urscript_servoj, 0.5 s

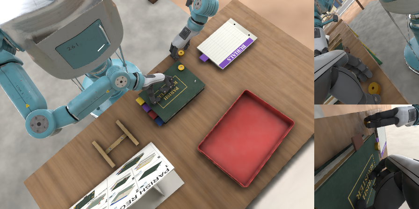R joints 83 10 -85 101 41 -54 -8, 503 126 859, 58 5 -81, -8 100 1, 30, tips 14 16 107, 16 78 107, 6 44 75. L joints 91 85 -92 118 117 -60 -66, 380 306 844, 0 0 -100, -4 100 0, 39, tips 15 -21 124, 24 -74 125, 6 -76 125. Torso joints 212. Base. Camera 806 -39 1711, -32 13 -94, 61 79 -10
servoj([1.4426, 0.1732, -1.4835, 1.7665, 0.7103, -0.9486, -0.1439]) # right
rq_move(176) # right
set_thumb([0.014, 0.016, 0.107]) # right
set_index([0.016, 0.078, 0.107]) # right
set_middle([0.006, 0.044, 0.075]) # right
servoj([1.5921, 1.4842, -1.6123, 2.0592, 2.0427, -1.0435, -1.1587]) # left
rq_move(152) # left
set_thumb([0.015, -0.021, 0.124]) # left
set_index([0.024, -0.074, 0.125]) # left
set_middle([0.006, -0.076, 0.125]) # left
set_torso([0.212])
set_base([0.000, 0.000, 0.0000])

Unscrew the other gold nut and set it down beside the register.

servoj([1.4338, 0.1721, -1.4914, 1.7544, 0.7059, -0.9399, -0.1470]) # right
rq_move(170) # right
set_thumb([0.016, 0.015, 0.108]) # right
set_index([0.016, 0.081, 0.109]) # right
set_middle([0.006, 0.044, 0.074]) # right
servoj([1.8036, 1.4235, -1.6545, 2.0262, 2.1291, -1.2072, -1.1618]) # left
rq_move(145) # left
set_thumb([0.015, -0.018, 0.124]) # left
set_index([0.024, -0.075, 0.125]) # left
set_middle([0.006, -0.075, 0.125]) # left
